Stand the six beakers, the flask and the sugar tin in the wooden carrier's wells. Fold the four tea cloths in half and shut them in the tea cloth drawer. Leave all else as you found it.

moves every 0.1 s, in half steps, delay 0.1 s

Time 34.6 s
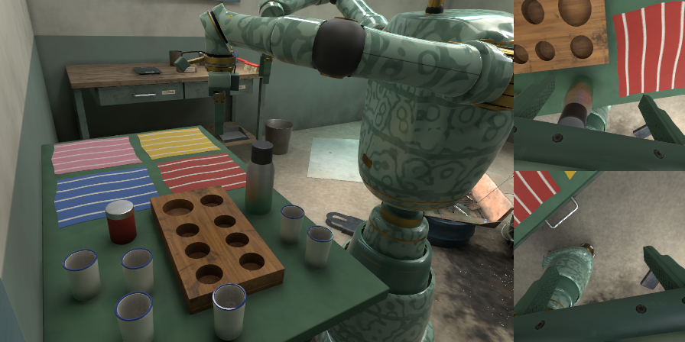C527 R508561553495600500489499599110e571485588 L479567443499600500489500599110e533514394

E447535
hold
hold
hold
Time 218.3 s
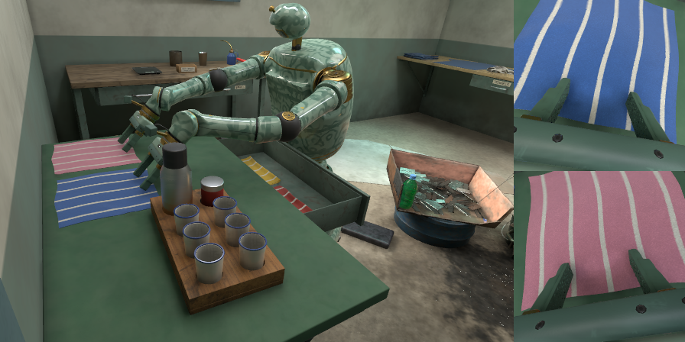C527 R386619522439571465451500587074e463574599 L421619460439571465451500587074e525583492

Re515496486
hold
hold
hold
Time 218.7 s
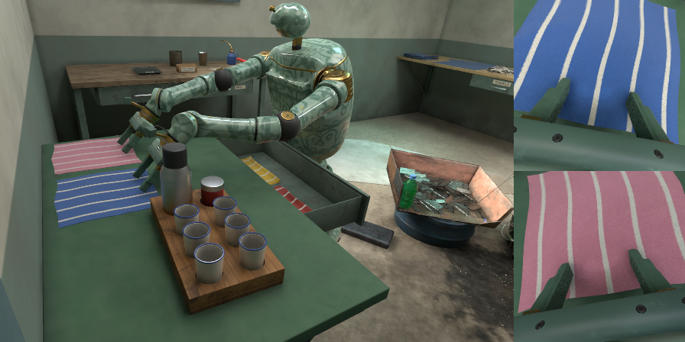C527 R385620522439571465451500587074e467572595 L420620460439571465451500587074e525583493

R502498501
hold
hold
R502498501 L502496501
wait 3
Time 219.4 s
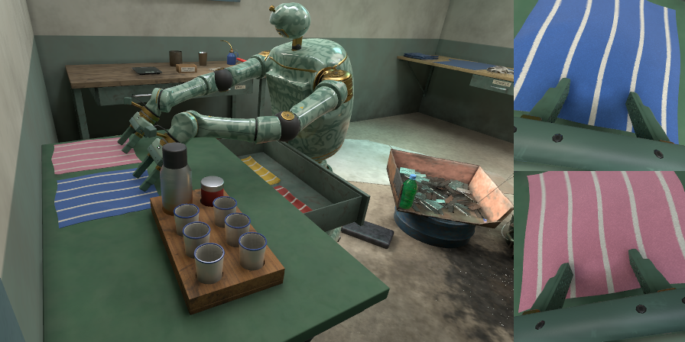C527 R386620522439571465451500587074e467572595 L421620460439571465450500587074e525583492

hold
R502500501 L500500500
L500502500
R502502501 L502504501
hold
R502502501 L502502501
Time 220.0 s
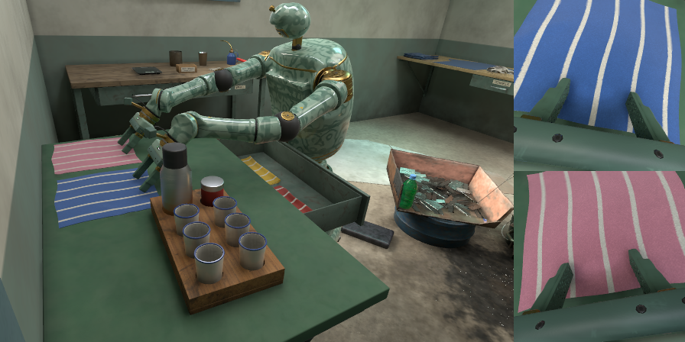C527 R386620522439571465451500587074e468572595 L420621460439571465451500587074e525583493

R501502503
R499504502 L502504501
hold
hold
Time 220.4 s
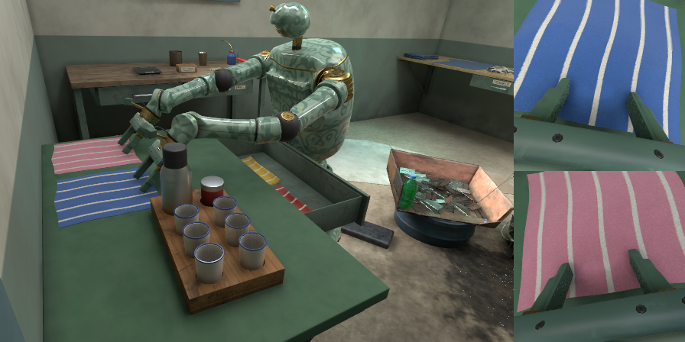C527 R386621522438570465450500587074e468573595 L421621460439571465451500587074e525583493

hold
R503504503 L504504501
R506504502 L505504504
L507504504
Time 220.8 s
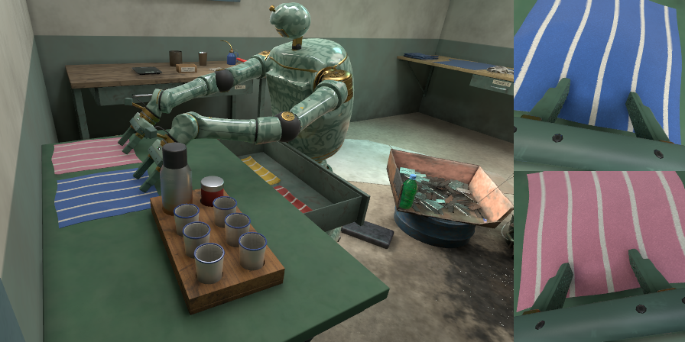C527 R386621522438570465450499587074e468572594 L421621460439571465451501587074e525583493

hold
hold
hold
L511504506
L518504510
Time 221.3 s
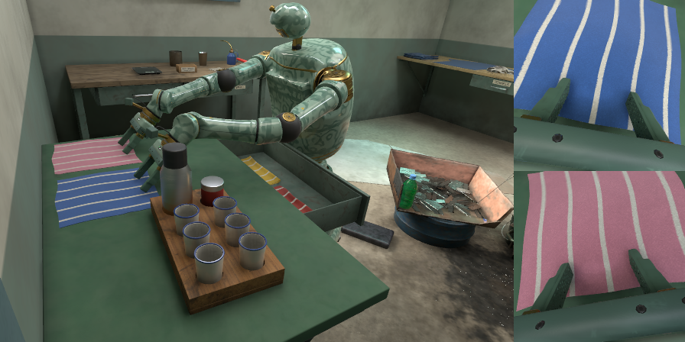C527 R386621522438570465450499587074e471572592 L421621460439570465451501587074e526583492

L516504509
hold
hold
hold
